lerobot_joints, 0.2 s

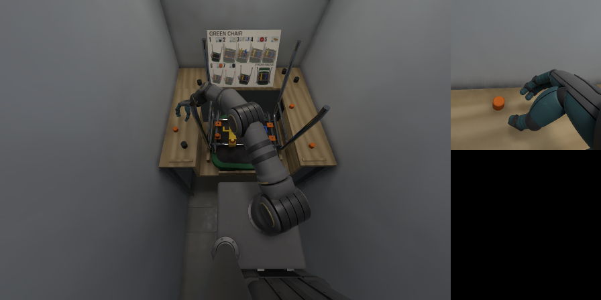R joints -23 64 6 55 51 49 -51, 527 382 219, -38 32 -87, 59 80 3, 39, tips 12 14 104, 20 65 105, 5 65 105. Torso joints 501. Base. Head 0 62. Camera 3 158 834, 47 0 -88, 0 -100 0
{"j1.pos": -22.6, "j2.pos": 63.5, "j3.pos": 5.6, "j4.pos": 54.9, "j5.pos": 51.4, "j6.pos": 48.7, "j7.pos": -50.7, "grip.pos": 48, "thumb_x.pos": 12.5, "thumb_y.pos": 13.6, "thumb_z.pos": 104.5, "index_x.pos": 19.9, "index_y.pos": 65.1, "index_z.pos": 105.4, "middle_x.pos": 5.0, "middle_y.pos": 65.5, "middle_z.pos": 105.5, "t1.pos": 501.2, "forward.pos": 0.0, "left.pos": 0.0, "turn_left.pos": 0.0, "pan.pos": -0.1, "tilt.pos": 62.0}

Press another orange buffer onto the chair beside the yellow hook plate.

{"j1.pos": -26.0, "j2.pos": 74.0, "j3.pos": 6.3, "j4.pos": 40.5, "j5.pos": 50.4, "j6.pos": 51.6, "j7.pos": -47.4, "grip.pos": 48, "thumb_x.pos": 12.8, "thumb_y.pos": 14.1, "thumb_z.pos": 104.7, "index_x.pos": 19.9, "index_y.pos": 65.1, "index_z.pos": 105.4, "middle_x.pos": 4.9, "middle_y.pos": 65.4, "middle_z.pos": 105.3, "t1.pos": 501.2, "forward.pos": 0.0, "left.pos": 0.0, "turn_left.pos": 0.0, "pan.pos": -0.1, "tilt.pos": 62.0}
